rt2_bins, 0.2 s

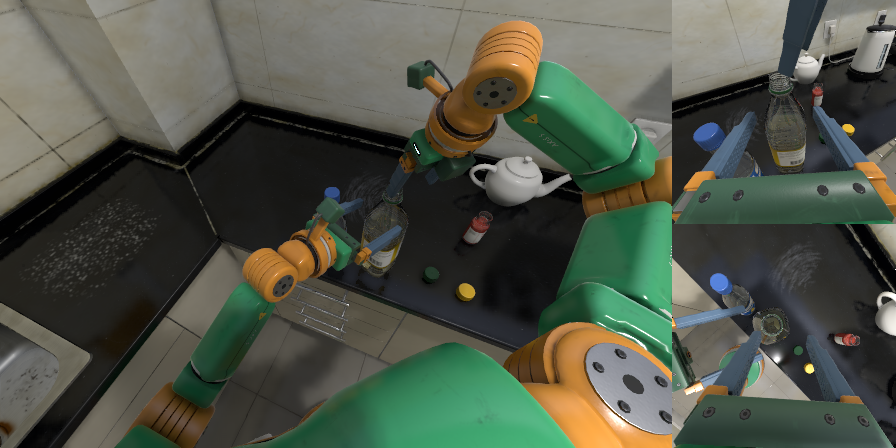R 368 -276 1101, 35 -9 -93, -4 -100 8, 64. L 372 -215 1035, 34 -88 -32, -93 -36 0, 80. Camera 122 -32 1414, 56 -24 -80, -39 -92 0

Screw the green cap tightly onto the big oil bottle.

0 120 116 129 108 140 177 52 128 127 128 128 128 128 0
